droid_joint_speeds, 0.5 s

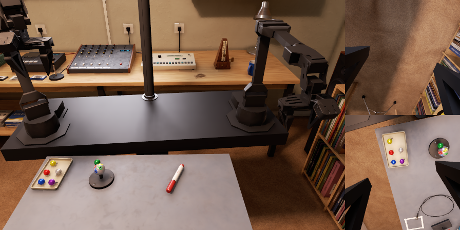R joints 36 -21 87 1 112 36, 241 -335 382, 2 4 -100, -1 100 4, 66. L joints 2 -5 100 -4 84 2, 396 473 233, 1 6 -100, 0 100 6, 66. Camera 977 30 682, -84 7 -54, 8 100 -1

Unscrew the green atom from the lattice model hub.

[0.06, 0.01, 0.10, -0.11, -0.13, 0.22, 0.18, 0.00, 0.00, 0.00, 0.00, 0.00, 0.00, 0.00]
